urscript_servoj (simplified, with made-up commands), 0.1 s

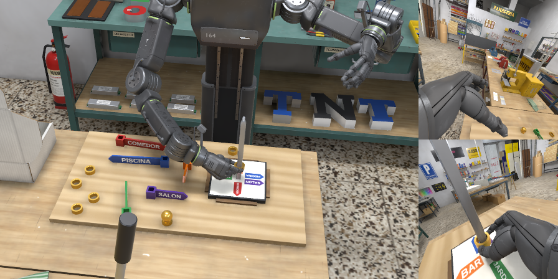R joints 39 16 -53 66 103 -53 -11, 495 67 88, -53 65 -54, 76 65 2, 15, tips 12 21 104, 12 59 105, 5 38 53, -9 35 47, -18 35 43. L joints 53 66 -15 103 89 -68 63, 545 302 496, 24 -80 -55, -96 -28 0, 81, tips 13 10 103, 18 -89 104, 3 -89 105, -11 -90 102, -24 -88 86. Torso joints 850. Base. Camera 1658 74 1154, -77 -6 -64, -11 99 3
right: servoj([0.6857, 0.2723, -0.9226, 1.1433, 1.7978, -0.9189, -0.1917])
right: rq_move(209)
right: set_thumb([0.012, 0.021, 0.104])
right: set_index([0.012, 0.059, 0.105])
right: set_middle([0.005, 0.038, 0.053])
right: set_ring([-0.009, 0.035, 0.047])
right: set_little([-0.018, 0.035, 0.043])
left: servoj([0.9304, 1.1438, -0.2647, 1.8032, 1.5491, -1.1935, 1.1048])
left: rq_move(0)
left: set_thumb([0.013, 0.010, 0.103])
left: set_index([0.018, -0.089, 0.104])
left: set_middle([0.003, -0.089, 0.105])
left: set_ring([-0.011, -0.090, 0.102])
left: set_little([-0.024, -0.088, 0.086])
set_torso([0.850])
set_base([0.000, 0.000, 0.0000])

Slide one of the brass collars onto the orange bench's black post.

right: servoj([0.6587, 0.2102, -0.8996, 0.9933, 1.8199, -0.9306, -0.3363])
right: rq_move(253)
right: set_thumb([0.015, 0.037, 0.100])
right: set_index([0.015, 0.042, 0.100])
right: set_middle([0.005, 0.037, 0.054])
right: set_ring([-0.009, 0.036, 0.047])
left: servoj([0.9300, 1.1441, -0.2641, 1.8047, 1.5495, -1.1931, 1.1058])
set_base([0.000, 0.000, 0.0001])
